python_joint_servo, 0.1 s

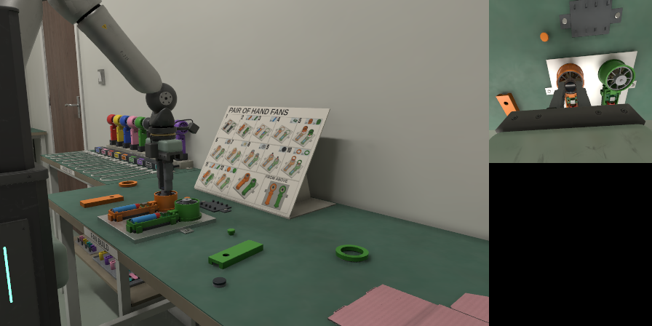R joints 66 18 -27 125 12 40 -11, 42 -398 72, 0 0 -100, -100 0 0, 21. Torso joints 426. Base. Camera -834 82 304, 75 -64 -18, -65 -76 -1
arm.servo_j([1.148, 0.309, -0.471, 2.178, 0.214, 0.699, -0.190])
arm.gripper.move(0.021)
torso.move(0.426)
base.move(0.000, 0.000, 0.000)

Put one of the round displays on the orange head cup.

arm.servo_j([1.151, 0.315, -0.468, 2.181, 0.220, 0.691, -0.195])
arm.gripper.move(0.000)
